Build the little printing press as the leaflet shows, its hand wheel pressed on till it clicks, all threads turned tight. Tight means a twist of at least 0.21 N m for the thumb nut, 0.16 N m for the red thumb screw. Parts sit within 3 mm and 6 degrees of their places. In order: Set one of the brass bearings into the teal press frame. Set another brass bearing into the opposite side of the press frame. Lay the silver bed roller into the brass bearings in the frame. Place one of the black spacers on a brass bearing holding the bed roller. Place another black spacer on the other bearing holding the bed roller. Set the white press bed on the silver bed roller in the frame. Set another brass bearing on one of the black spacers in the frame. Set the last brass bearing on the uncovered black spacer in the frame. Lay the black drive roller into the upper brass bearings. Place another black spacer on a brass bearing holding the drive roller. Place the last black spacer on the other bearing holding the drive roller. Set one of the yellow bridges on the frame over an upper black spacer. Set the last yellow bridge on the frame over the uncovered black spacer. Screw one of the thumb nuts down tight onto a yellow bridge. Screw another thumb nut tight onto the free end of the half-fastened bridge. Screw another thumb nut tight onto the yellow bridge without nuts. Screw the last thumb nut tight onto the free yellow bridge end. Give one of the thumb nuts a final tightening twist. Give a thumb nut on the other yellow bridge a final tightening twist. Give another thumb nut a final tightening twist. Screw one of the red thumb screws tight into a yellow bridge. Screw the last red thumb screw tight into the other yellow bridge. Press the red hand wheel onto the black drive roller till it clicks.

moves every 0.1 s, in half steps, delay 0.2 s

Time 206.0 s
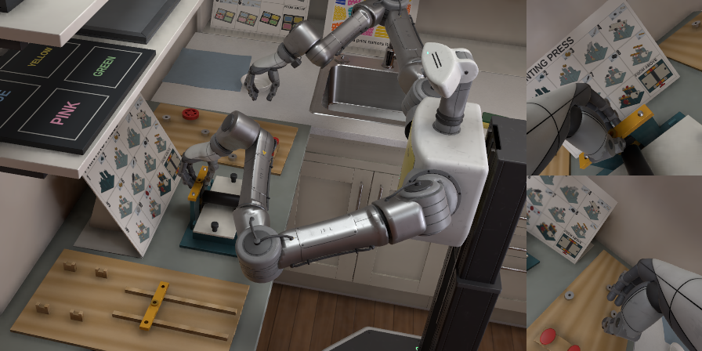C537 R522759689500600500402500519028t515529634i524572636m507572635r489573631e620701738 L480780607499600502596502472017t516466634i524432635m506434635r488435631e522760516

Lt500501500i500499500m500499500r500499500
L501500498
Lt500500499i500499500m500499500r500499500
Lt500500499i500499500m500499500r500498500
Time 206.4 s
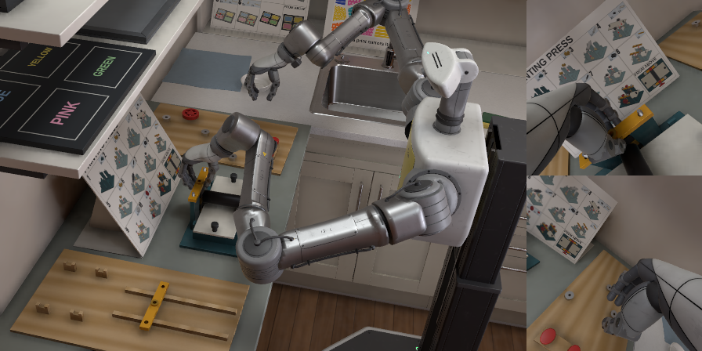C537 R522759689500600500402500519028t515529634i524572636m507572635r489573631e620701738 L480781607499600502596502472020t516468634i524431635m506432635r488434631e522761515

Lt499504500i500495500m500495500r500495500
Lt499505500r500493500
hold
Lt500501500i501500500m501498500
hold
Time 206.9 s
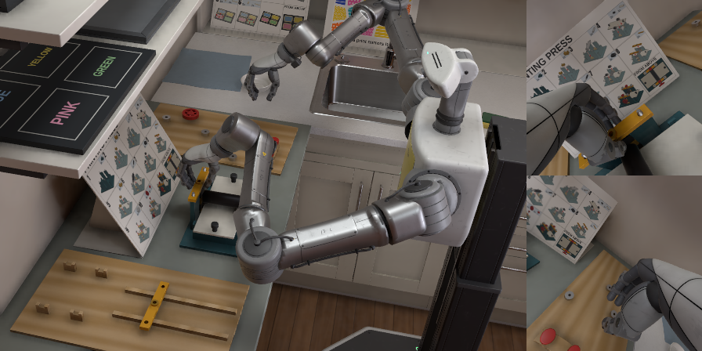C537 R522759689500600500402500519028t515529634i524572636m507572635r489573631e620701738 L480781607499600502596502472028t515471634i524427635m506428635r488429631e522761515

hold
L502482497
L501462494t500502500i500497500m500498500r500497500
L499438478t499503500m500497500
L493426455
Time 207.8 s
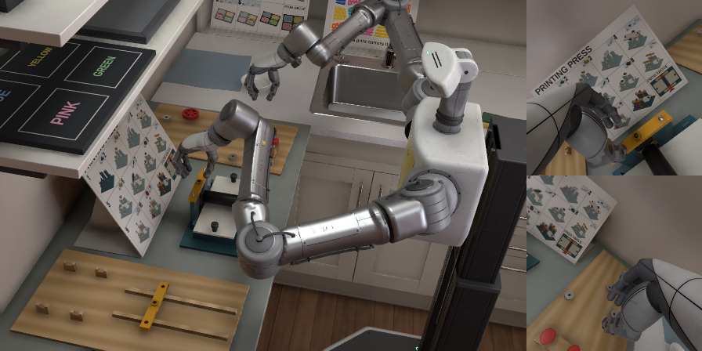C537 R522759690500600500402500519028t515529634i524572636m507572635r489573631e620701738 L479767598499600502596502473036t514475634i525424635m507423635r488423631e522753509

L476516376
L475518378498496499500
L476522376
L475524378498496499500
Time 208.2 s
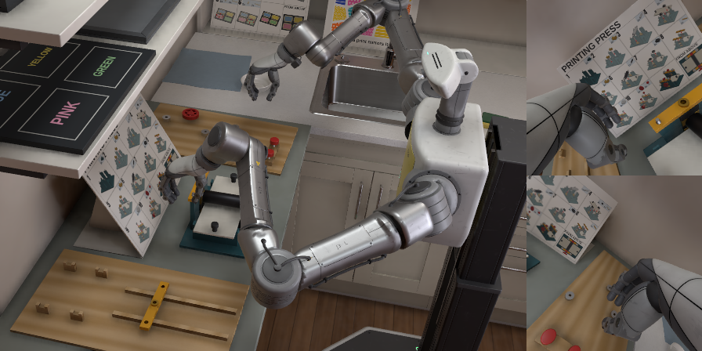C537 R522759689500600500402500519028t515529634i524572636m507572635r489573631e620701738 L473768574499600501597501474036t514475634i525424635m507423635r488423631e531753488

L475528378
L477530379500496500500
L477536382
L478542389499496502500e548494454
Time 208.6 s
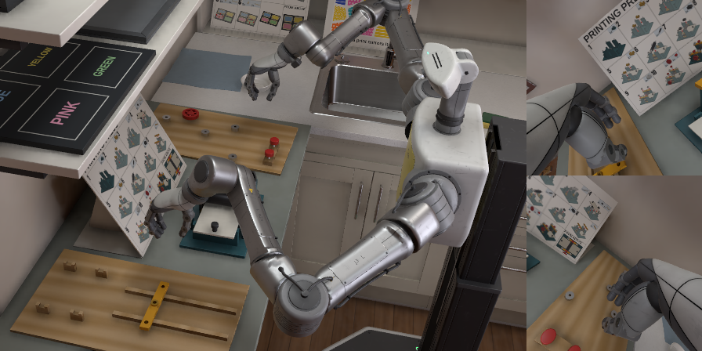C537 R522759689500600500402500519028t515529634i524572636m507572635r489573631e620701738 L467774545500600500597500476036t514475634i525424635m507423635r488423631e543753471

L483550411e536502469
L488552436
L496544465
L500530486
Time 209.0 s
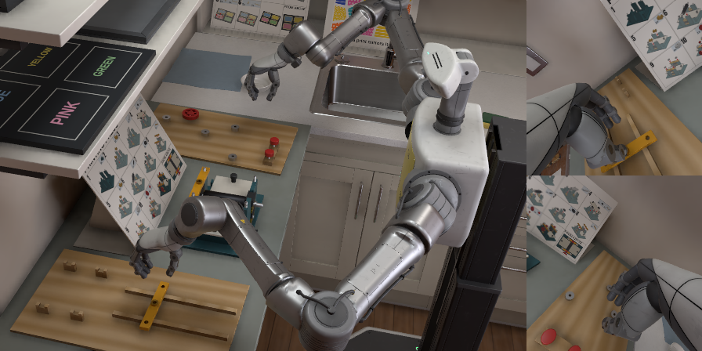C537 R522759689500600500402500519028t515529634i524572636m507572635r489573631e620701738 L462783522500600500598500479036t514475634i525424635m507423635r488423631e554753460

L501514498
hold
L503498502
hold
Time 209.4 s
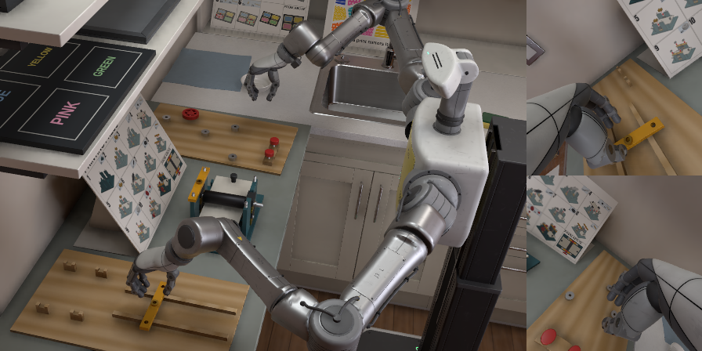C537 R522759689500600500402500519028t515529634i524572636m507572635r489573631e620701738 L461791517500600500598500479036t514475634i525424635m507423635r488423631e557755458

hold
hold
L502496501
L502496504
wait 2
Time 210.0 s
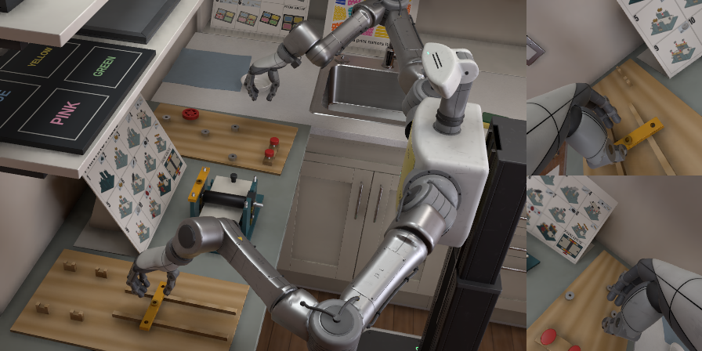C537 R522759689500600500402500519028t515529634i524572636m507572635r489573631e620701738 L461791517500600500598500479036t514475634i525424635m507423635r488423631e557755458

hold
L500508500
L500520500499500497500
L501538503
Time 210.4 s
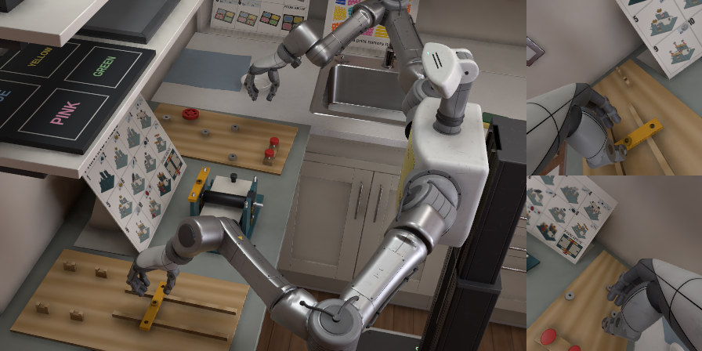C537 R522759689500600500402500519028t515529634i524572636m507572635r489573631e620701738 L461790517500600500598500479036t514475634i525424635m507423635r488423631e557755459

L501548503500502500500
L502546501
L503538499
L503524499
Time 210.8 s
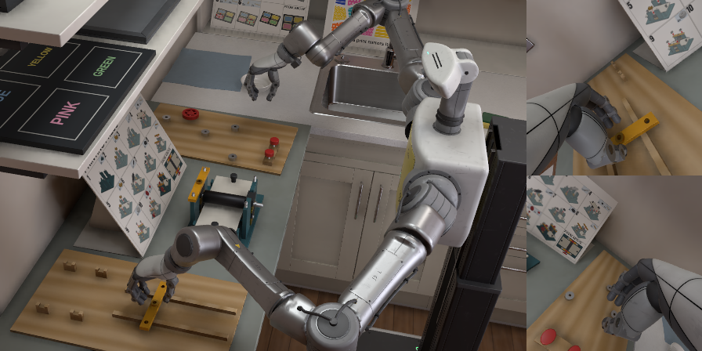C537 R522759689500600500402500519028t515529634i524572636m507572635r489573631e620701738 L461799518501600500598499478036t514475634i525424635m507423635r488423631e557759459

L503514499
L502504501
hold
hold
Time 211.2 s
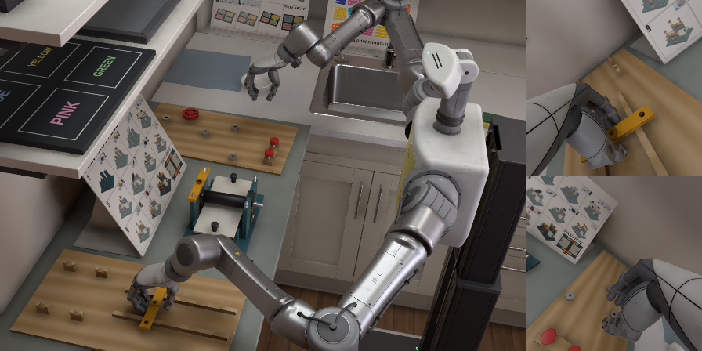C537 R522759689500600500402500519028t515529634i524572636m507572635r489573631e620701738 L461804517501600500598499478036t514475634i525424635m507423635r488423631e557762460

Lt500499500i500501500m500501500r500502500
L503498499t501495500i500505500m500505500r500505500
Lr500505500
Li500505500m500505500r500505500
Lt500497500i500505500m500505500r500505500
